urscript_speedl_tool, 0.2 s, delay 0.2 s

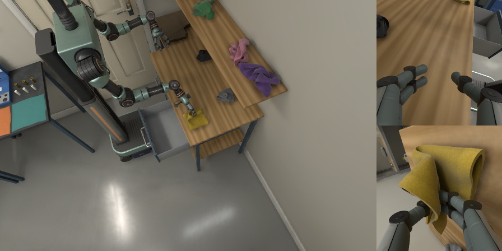R -42 1303 736, 53 65 -54, -24 73 64, 1, tips 0 -14 147, 12 4 147, -12 4 146. L -270 1238 1296, 35 68 -64, -81 -12 -57, 40, tips 0 29 145, 12 -28 146, -12 -28 146. Base. Camera 2148, -6 90 44, 100 6 0

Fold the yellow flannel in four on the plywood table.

speedl(in_tool([0.000, 0.001, -0.003, 0.04, 0.00, -0.01]), a=5) # right
rq_move(255) # right
set_thumb([0.000, 0.000, 0.000]) # right
set_index([0.000, 0.000, 0.000]) # right
set_middle([0.000, 0.000, 0.000]) # right
speedl(in_tool([0.000, 0.000, 0.000, 0.00, 0.00, 0.00]), a=5) # left
rq_move(175) # left
set_thumb([0.000, 0.000, 0.000]) # left
set_index([0.000, 0.000, 0.000]) # left
set_middle([0.000, 0.000, 0.000]) # left
set_base([0.000, 0.000, 0.00])
